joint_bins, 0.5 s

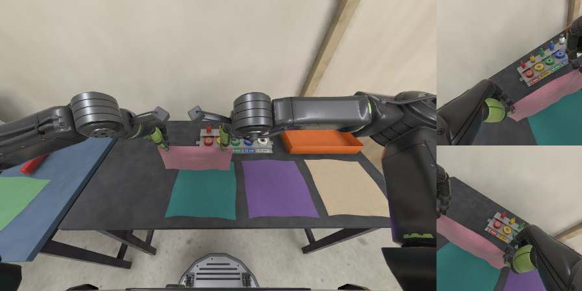R joints 99 29 -87 122 -117 87 -84, 429 -14 1053, 0 15 -99, 100 1 0, 0, tips 15 39 123, 17 54 124, 7 45 63, -10 43 56, -22 42 51. L joints 88 59 -73 132 66 -83 74, 426 171 1052, 0 -15 -99, -100 1 0, 0, tips 15 -45 124, 16 -59 126, 7 -45 63, -10 -43 56, -22 -42 51. Torso joints 423. Base. Head 0 46. Camera 104 3 1394, 69 0 -72, 0 -100 0

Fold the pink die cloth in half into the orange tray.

128 127 128 128 128 128 128 0 128 128 128 128 128 128 128 128 128 128 128 128 128 128 128 128 129 128 128 128 128 128 0 128 128 128 128 128 128 128 128 128 128 128 128 128 128 128 128 132 5 128 128 128
